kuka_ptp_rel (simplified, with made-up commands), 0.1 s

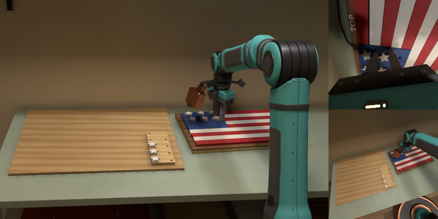R joints -20 13 101 -1 66 -111, 722 236 41, 1 -1 -100, -75 -66 0, 31. Camera -910 201 823, 89 14 -43, 17 -98 5

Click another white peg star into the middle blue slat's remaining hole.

PTP_REL {A1 -0.01, A2 -0.04, A3 0.03, A4 -0.07, A5 0.01, A6 0.03}
GRIP(40.9)
